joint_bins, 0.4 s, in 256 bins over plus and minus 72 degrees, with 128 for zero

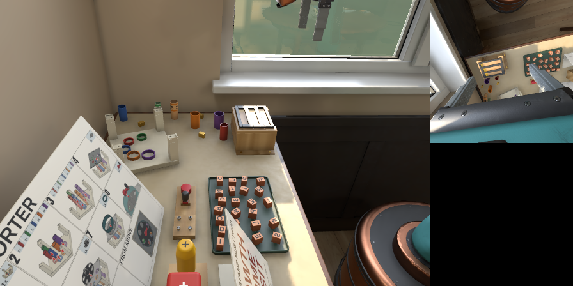R joints 21 -3 84 0 99 -21, 574 -198 383, 0 0 -100, 0 100 0, 110. Camera 871 588 572, -7 -82 -56, -100 6 3

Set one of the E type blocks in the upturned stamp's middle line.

125 128 132 128 125 131 255
